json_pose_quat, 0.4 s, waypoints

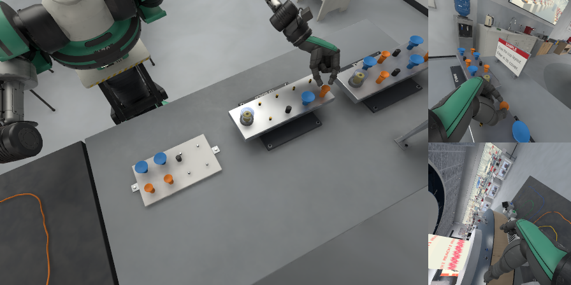R 424 -485 493, 95 -30 10, -26 -91 -32, 96, tips 15 -12 123, 21 106 124, 4 106 125, -13 107 122, -28 104 102. L 611 511 114, 70 -31 -65, -40 -92 1, 7, tips 15 -30 124, 15 -61 126, 6 -44 74, -10 -40 66, -21 -39 59. Base. Camera 850 22 665, -41 17 -90, 53 85 -8
{"right": {"position": [0.424, -0.485, 0.493], "rotation": [0.006, -0.639, 0.209, -0.740], "gripper": 0.096, "thumb": [0.015, -0.012, 0.123], "index": [0.021, 0.106, 0.124], "middle": [0.004, 0.106, 0.125], "ring": [-0.013, 0.107, 0.122], "little": [-0.028, 0.104, 0.102]}, "left": {"position": [0.611, 0.511, 0.114], "rotation": [0.087, 0.890, -0.183, 0.409], "gripper": 0.007, "thumb": [0.015, -0.030, 0.124], "index": [0.015, -0.061, 0.126], "middle": [0.006, -0.044, 0.074], "ring": [-0.010, -0.040, 0.066], "little": [-0.021, -0.039, 0.059]}, "base": [0.000, 0.000, 0.000]}

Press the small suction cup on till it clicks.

{"left": {"position": [0.618, 0.508, 0.112], "gripper": 0.000, "thumb": [0.015, -0.037, 0.124], "index": [0.016, -0.053, 0.125], "little": [-0.021, -0.039, 0.060]}}
